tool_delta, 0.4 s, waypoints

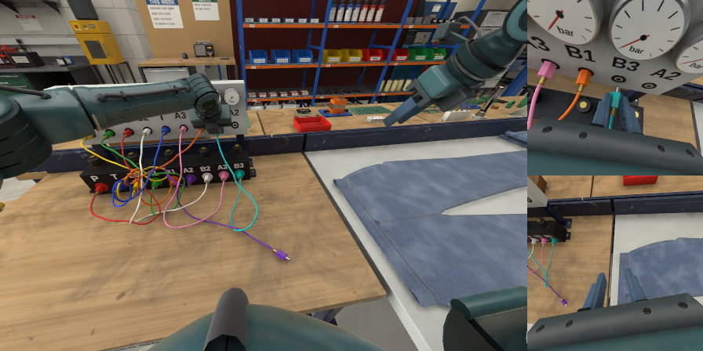R 305 154 394, -20 85 49, 92 -1 39, 32. L -158 259 563, -9 74 67, 99 -1 14, 18. Base. Camera 455, 0 63 77, 100 0 0

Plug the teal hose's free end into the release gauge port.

L507500505501501501482 B500500500
